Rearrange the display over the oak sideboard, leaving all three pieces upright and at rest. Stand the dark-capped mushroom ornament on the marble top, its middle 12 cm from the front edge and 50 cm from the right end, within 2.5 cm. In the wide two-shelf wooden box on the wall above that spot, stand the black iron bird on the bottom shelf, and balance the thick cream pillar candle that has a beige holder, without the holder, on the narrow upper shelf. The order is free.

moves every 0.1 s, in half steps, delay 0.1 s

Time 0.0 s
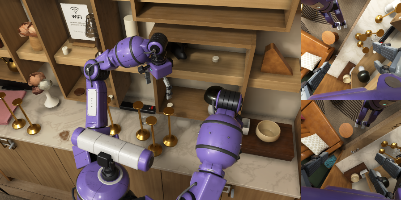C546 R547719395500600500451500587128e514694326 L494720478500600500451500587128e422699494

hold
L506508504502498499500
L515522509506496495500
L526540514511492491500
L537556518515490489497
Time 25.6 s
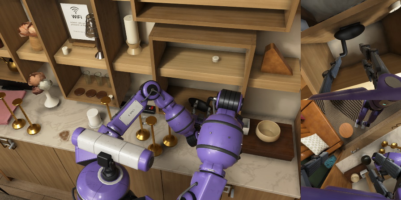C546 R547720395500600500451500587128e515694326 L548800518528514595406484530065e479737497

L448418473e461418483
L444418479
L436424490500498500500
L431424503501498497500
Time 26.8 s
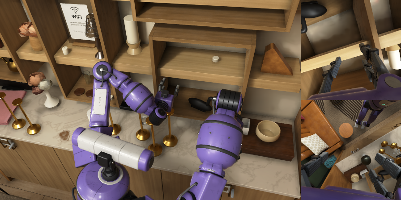C546 R547719395500600500451500587128e515694326 L503756523527513595405490529065e422714508

L422454547500498496500e377584530
L422454547500498496500e386592520
L421454548502498495500
L422454547502498495500
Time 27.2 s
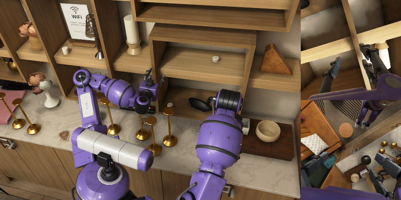C546 R547719395500600500451500587128e515694326 L485745533527512595404493528065e394732513

L422450545502498495500
L422452545502498495500e419572478
L422454545502500495500e424562469
L422452547502498495505e438558471
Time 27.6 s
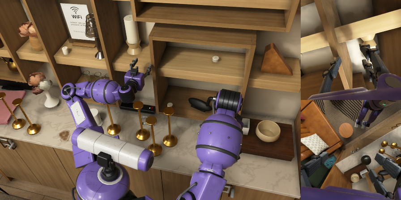C546 R547719395500600500451500587128e515694326 L467735544527510596404497528065e373750511

L427450551e454554477
L436450558500500496522e469542481
L453450566
L469456567502498499534
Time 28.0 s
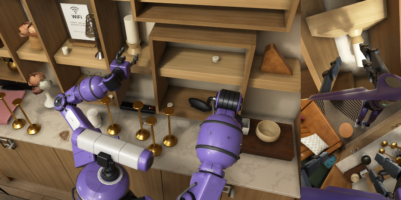C546 R547719395500600500451500587128e514694326 L451723555527509596404500528065e363762505

L482464557502498499500
L491472544502500499516
L497482528
L499490516
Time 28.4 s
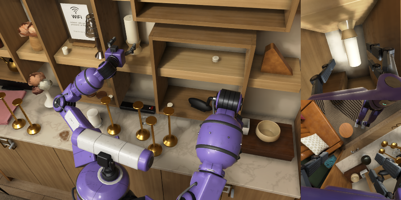C546 R547719395500600500451500587128e515694326 L446715568527509596404500527103e362761504

L500494509
hold
L501500502
hold
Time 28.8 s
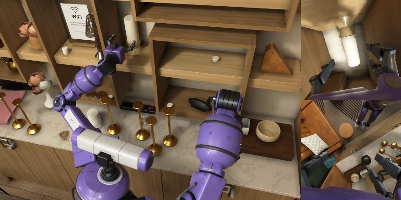C546 R547719395500600500451500587128e514694326 L446714571527509596404500527103e363760505

hold
hold
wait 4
L506500517
L510502537
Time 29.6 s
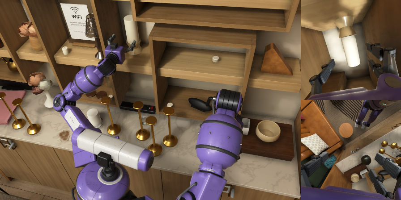C546 R547719395500600500451500587128e515694326 L446714571527508596404500527103e363760505

L517504556
L522504571
L524504577
L523502573
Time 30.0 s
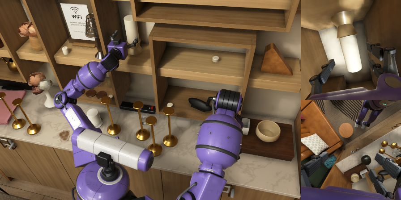C546 R547719395500600500451500587128e514694326 L449714583527509596404500527103e365756506

L519500560
L514500544
L510500535
L506500528
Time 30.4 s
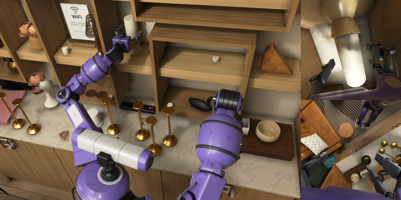C546 R547719395500600500451500587128e514694326 L454715597527509596404500527103e370751508

L505500515
hold
hold
L497500499500500500460
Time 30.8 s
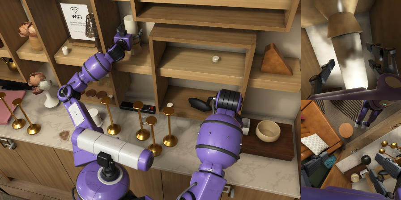C546 R547719395500600500451500587128e515694326 L455715601527509596404500527103e371750509

L497500499500500500460
L500500500500500500460
L500500500500500500460
L500500500500500500460
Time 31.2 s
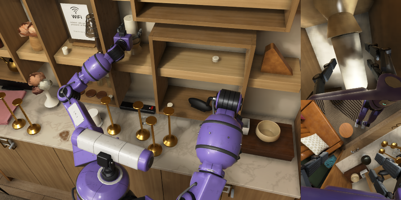C546 R547719395500600500451500587128e515694326 L454715601527508596404500527087e371750509

L500500500500500500460
L500498500500500500490
L500490500500500500490
L500480500500500500490
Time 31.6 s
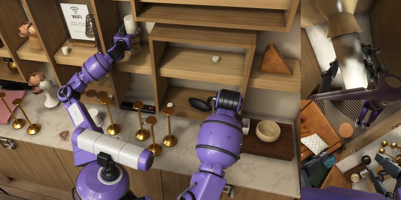C546 R547719395500600500451500587128e515694326 L455715601527509596404500527069e371750509

L501476497
L501480497
L501484497
hold
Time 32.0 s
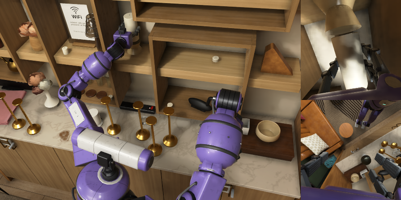C546 R547719395500600500451500587128e514694326 L455711601527509596404500527069e372748509

hold
hold
hold
hold
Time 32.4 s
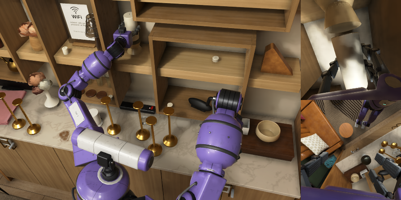C546 R547719395500600500451500587128e514694326 L455710601527509596404500527069e373748510

hold
hold
L499496498
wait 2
L501498497
hold
L500498496
L496498482
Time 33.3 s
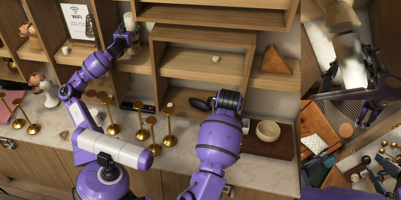C546 R547719395500600500451500587128e514694326 L455710601527509596404500527069e373748510

L490498463e488518497
L482496442
L478496424
L474498411
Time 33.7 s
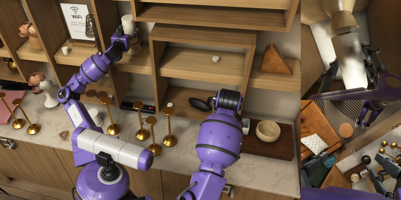C546 R547719395500600500451500587128e514694326 L452710591527508596404500527069e370751509

L474496404
L473496402e482526490
L473498402e486526493
L473498402e489520494
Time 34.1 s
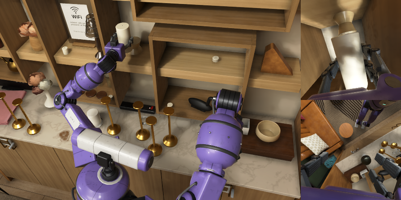C546 R547719395500600500451500587128e515694326 L445710567527508596404500527069e363759505

L475498402
L490502401e495488494
L510502403e505472502
L539506414500502500500e527462516
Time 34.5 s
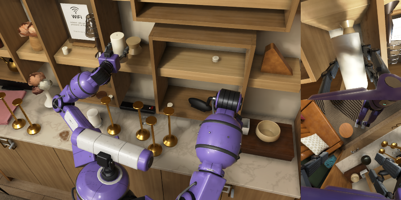C546 R547719395500600500451500587128e515694326 L442711547527508596404500527069e362759504

L564510429
L584514448498502501500
L594514461
L598514468500504500500
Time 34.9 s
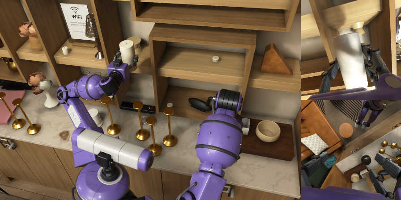C546 R547719395500600500451500587128e514694326 L460714532529509595404500529069e375744510

L599514470
L597516471501504502500
L597514471501504502500e586444509
L597514471500504500500e590444500
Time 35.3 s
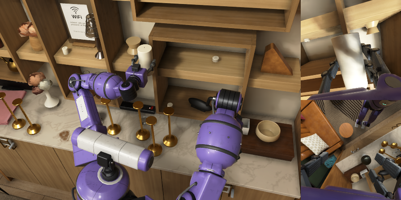C546 R547719395500600500451500587128e514694326 L479717527531509595405500531069e389734513

L596512469
L596514469500504500500
L595514472
L595514476500504500500
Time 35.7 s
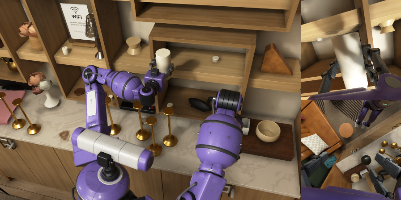C546 R547719395500600500451500587128e514694326 L501721521532509594405500532069e411723513

L597514482500504500500
L597514500500504500500
L592512519502504499500e561498489
L583508546502504499500e540502495
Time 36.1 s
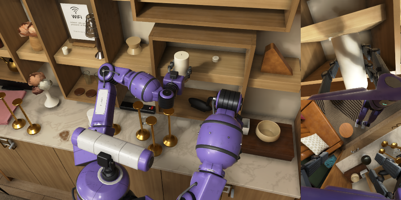C546 R547719395500600500451500587128e514694326 L526725520534509594406500534069e434719510

L568504566
L551504582
L540500592
L534498597
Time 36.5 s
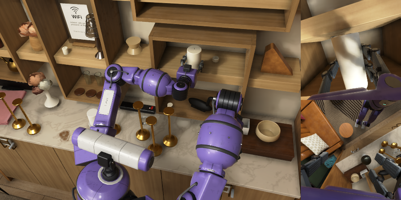C546 R547719395500600500451500587128e515694326 L538726535535509593406500535069e439722510

L531498596
L528498589
L525500579
L516508554
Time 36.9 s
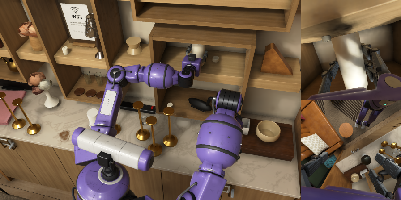C546 R547719395500600500451500587128e515694326 L546727555535509593406500535069e441726512

L506518528
L501518511
L497516503
L497510499
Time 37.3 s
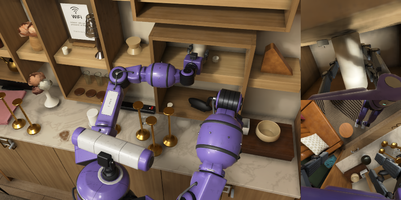C546 R547719395500600500451500587128e515694326 L548732561535508593407500535069e442729513

hold
hold
L497500499
L498504501500500500536
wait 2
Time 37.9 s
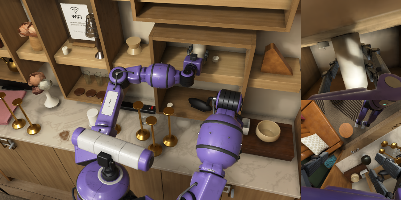C546 R547719395500600500451500587128e515694326 L547732561535508593407500536069e442729514

hold
hold
L499500498
L498500496
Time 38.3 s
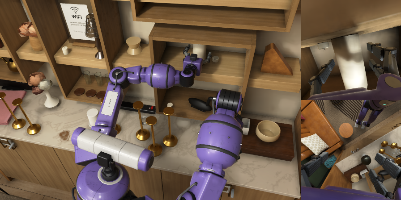C546 R547720395500600500451500587128e515694326 L547733561535508593406500535105e442729514

L493498485
L489496472
L483496453
L476496438
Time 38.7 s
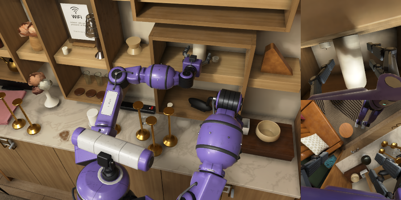C546 R547719395500600500451500587128e515694326 L546733556535508593407500536105e440728514

L470494426
L469494418e493478490
L467494414
L468494411
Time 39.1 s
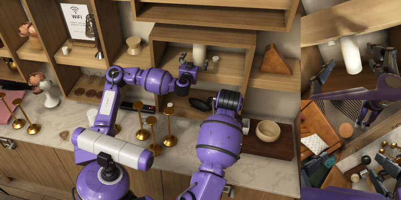C546 R547719395500600500451500587128e514694326 L539731539536508593407500536105e438725512

L469496413
L470494417
L473494427e509464476
L476496438e505454469
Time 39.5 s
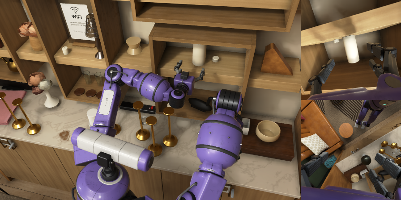C546 R547719395500600500451500587128e515694326 L533730522536508593407500536105e439722510

L482496456e504462474
L489498472e503474483
L496504486e503488492
hold
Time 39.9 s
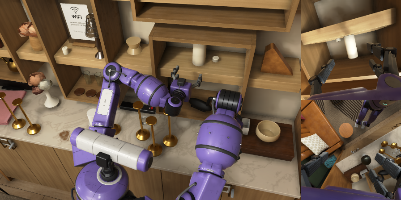C546 R547719395500600500451500587128e514694326 L528730511536508593407500536105e440714504

hold
hold
hold
hold
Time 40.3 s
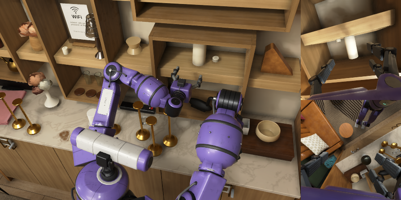C546 R547719395500600500451500587128e514694326 L529730512535508593407500536105e440713504

hold
hold
hold
hold
